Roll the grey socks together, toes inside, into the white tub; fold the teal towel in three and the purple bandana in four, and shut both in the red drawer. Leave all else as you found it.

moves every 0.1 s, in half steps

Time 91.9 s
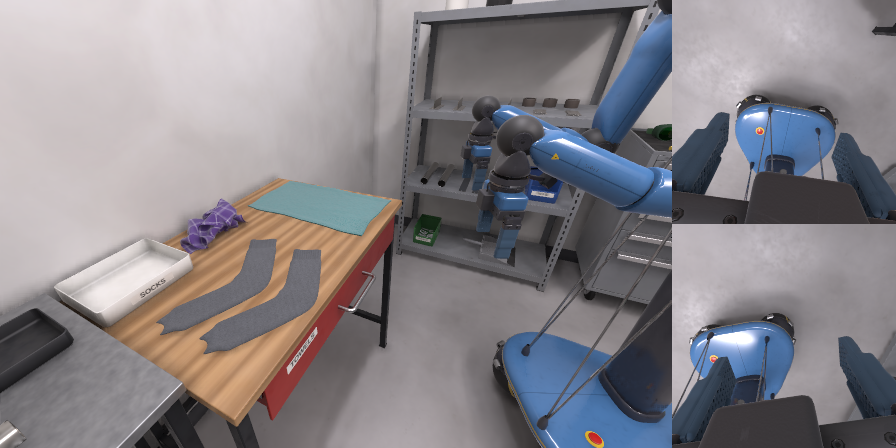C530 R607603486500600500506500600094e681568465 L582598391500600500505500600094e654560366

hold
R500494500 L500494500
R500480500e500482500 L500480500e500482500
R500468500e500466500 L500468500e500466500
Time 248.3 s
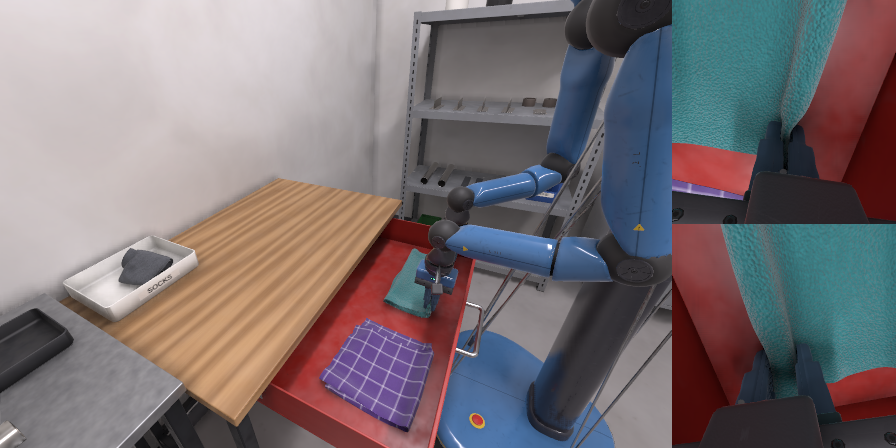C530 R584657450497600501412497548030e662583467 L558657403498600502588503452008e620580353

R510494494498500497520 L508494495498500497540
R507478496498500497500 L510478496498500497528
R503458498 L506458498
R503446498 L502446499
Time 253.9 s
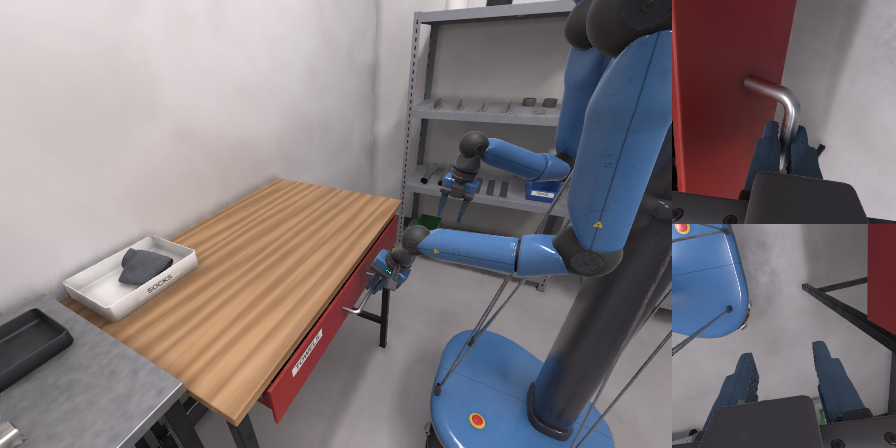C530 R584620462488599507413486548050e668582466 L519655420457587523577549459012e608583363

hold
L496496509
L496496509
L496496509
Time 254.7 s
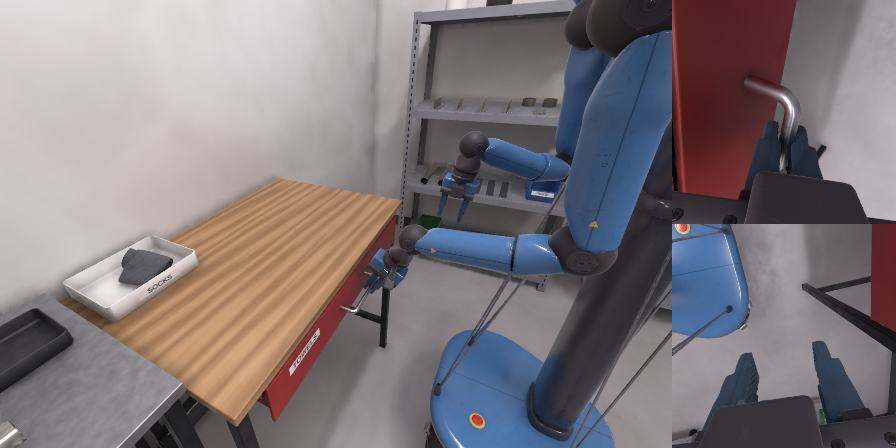C530 R584620462488599507413486548050e668582466 L518655421457587523577549459012e607583364

L496496509
L496496509
hold
L498496508
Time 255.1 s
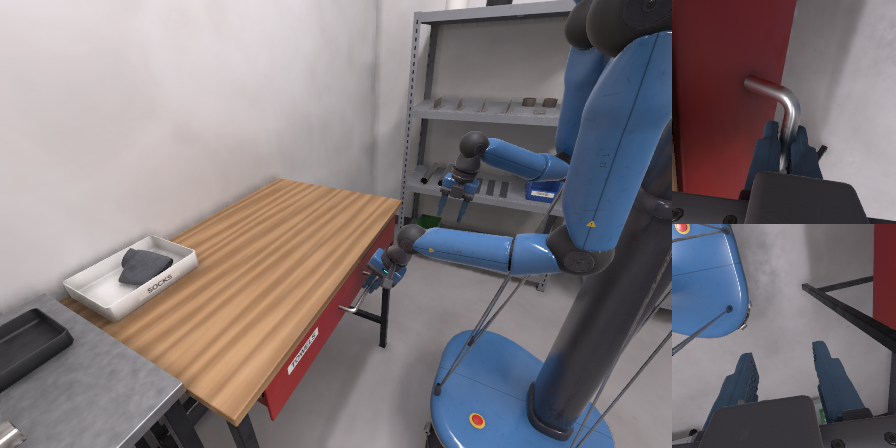C530 R584620462488599507413486548050e668582466 L517655421457587523577549459012e606583365

hold
hold
L500496507
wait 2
L500496507
L498496508
L496496509
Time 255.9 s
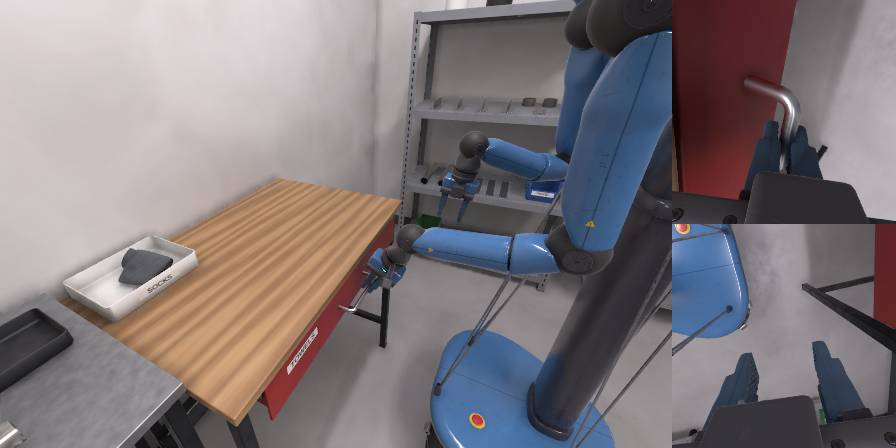C530 R584620462488599507413486548050e668582466 L516655422457587523577549459012e606583365

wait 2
L497496507501502502510
L499496506501502502516
L499496503
L501494502500502500518
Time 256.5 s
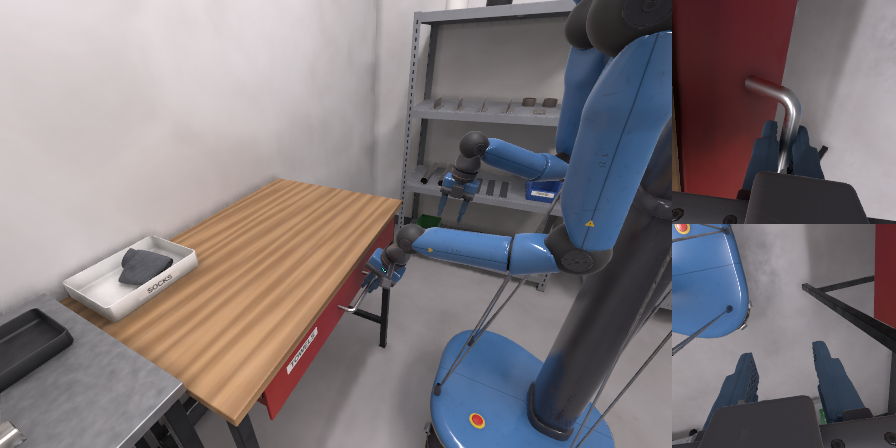C530 R584620462488599507413486548050e668582466 L516655422456587524577550459021e606583365

L508490495499500498500
L514480489
L522462486
L528446485500500500510
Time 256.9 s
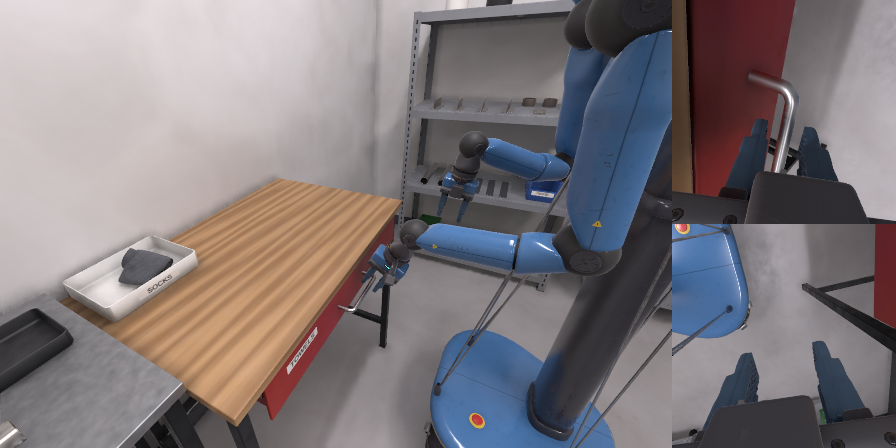C530 R584620462488599507413486548050e668582466 L519650420457587523577549459030e609583363

L531436482
L531430485500500500515
L531422485
L530414484500500500516
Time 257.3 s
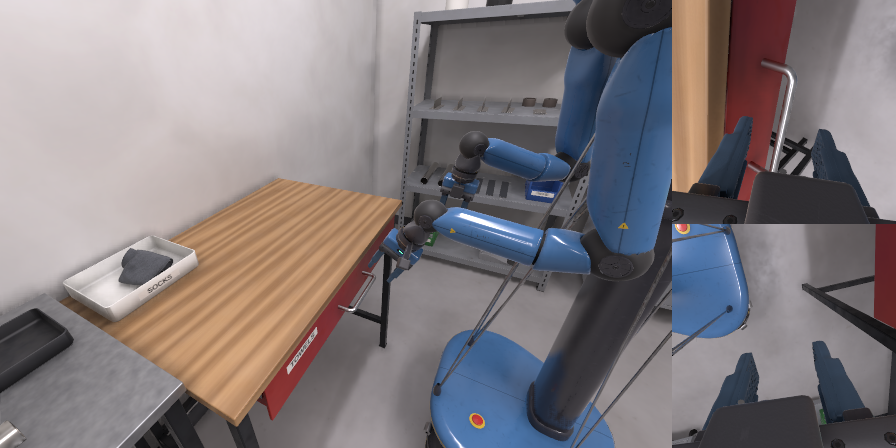C530 R584620462488599507413486548050e668582466 L525634416457587523577549459055e617581358

L528410485
L527412487
L523428488
L516450492
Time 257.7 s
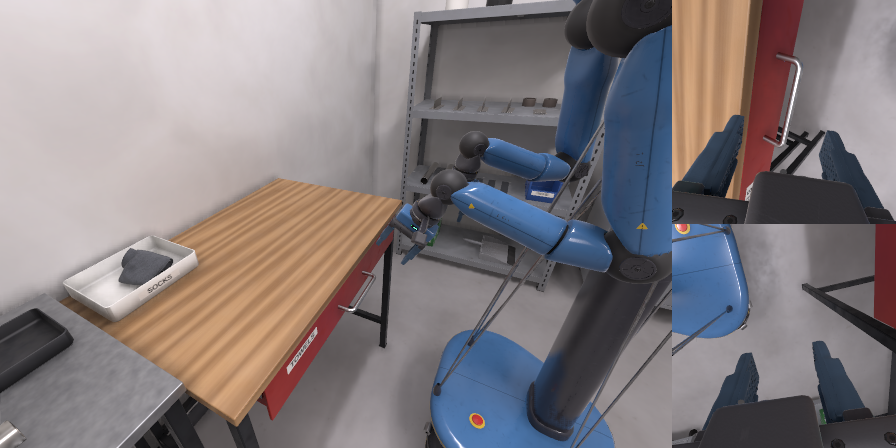C530 R584620462488599507413486548050e668582466 L531616413456587524577549459070e621579354

L507474496
L502492499
hold
hold
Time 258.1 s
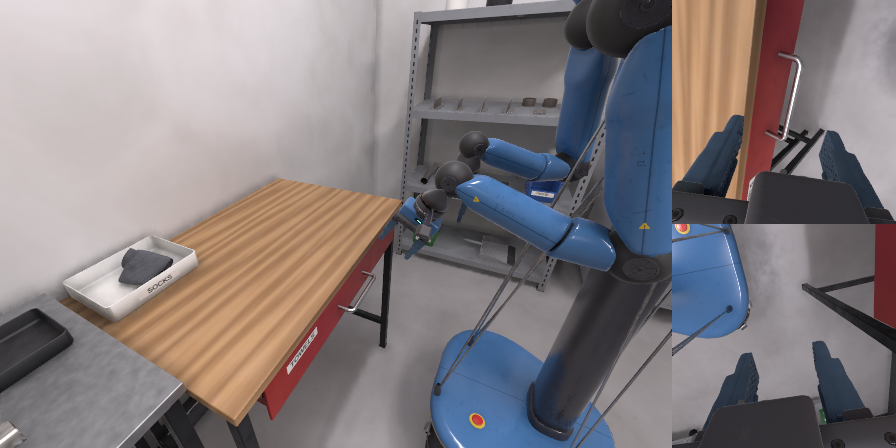C530 R584620462488599507413486548050e668582466 L532613413457587523577549459070e621579354

hold
L500498500
hold
hold
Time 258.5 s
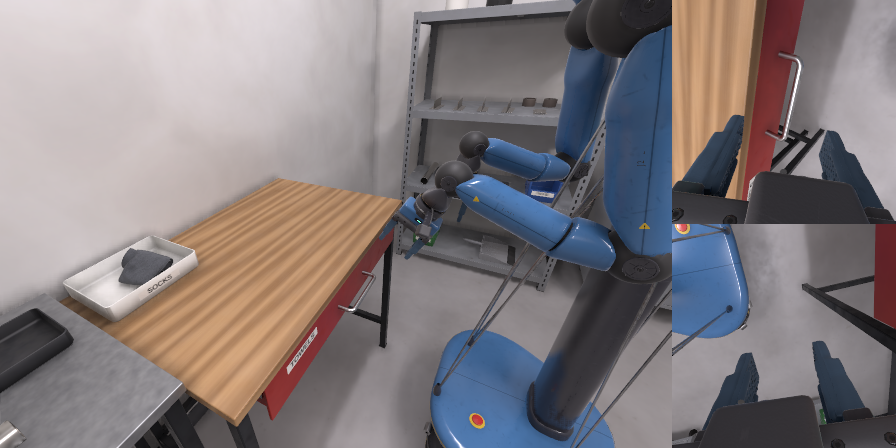C530 R584620462488599507413486548050e668582466 L532613413457587523577549459070e621579354

hold
hold
hold
hold
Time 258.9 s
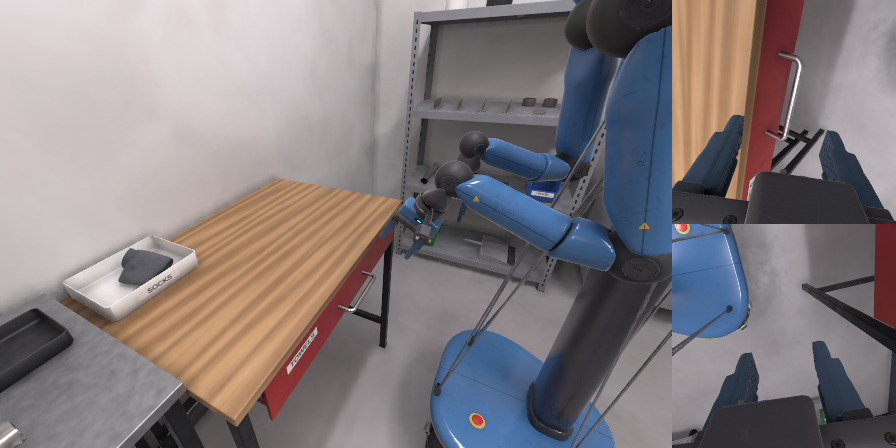C530 R584620462488599507413486548050e668582466 L532613413457587523577549459070e621579354

done
